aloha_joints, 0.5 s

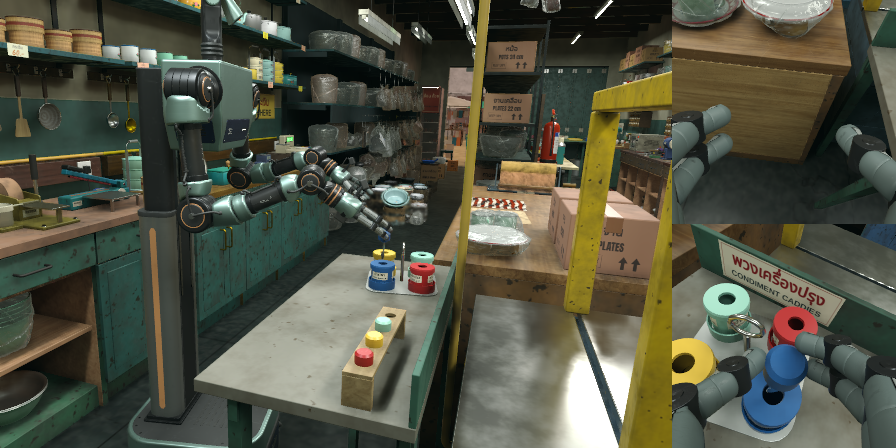R joints -1 3 115 9 -59 69, 588 -223 156, 82 11 -57, 27 -94 21, 23, tips 0 -21 145, 12 16 145, -12 22 147. L joints -14 23 128 17 -56 98, 515 269 165, 81 -12 -58, -14 -99 0, 76, tips 0 47 145, 12 -46 147, -12 -46 147. Torso joints 778. Base. Camera 589 -1471 461, -10 97 -23, 99 11 3
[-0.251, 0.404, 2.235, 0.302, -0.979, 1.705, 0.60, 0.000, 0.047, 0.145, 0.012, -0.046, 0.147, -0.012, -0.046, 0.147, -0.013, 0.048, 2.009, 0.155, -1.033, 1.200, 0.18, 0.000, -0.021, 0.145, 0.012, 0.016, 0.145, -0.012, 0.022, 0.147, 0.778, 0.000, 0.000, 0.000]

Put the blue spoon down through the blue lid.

[-0.251, 0.404, 2.235, 0.302, -0.979, 1.705, 0.60, 0.000, 0.047, 0.145, 0.012, -0.046, 0.147, -0.012, -0.046, 0.147, -0.050, 0.038, 1.903, 0.155, -0.886, 1.164, 0.08, 0.000, -0.020, 0.145, 0.012, 0.019, 0.146, -0.012, 0.018, 0.146, 0.778, 0.000, 0.000, 0.000]
